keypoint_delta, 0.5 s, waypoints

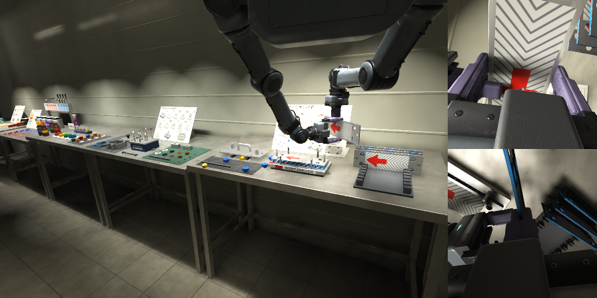R 528 276 1210, 0 100 1, 98 0 20, 3. L 529 312 1168, 98 -1 21, 1 100 1, 89. Base. Camera 505, -2 30 95, 100 8 0

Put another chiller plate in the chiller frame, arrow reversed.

R500499501490500496511500501 L499500500500492500500508500 B500500500
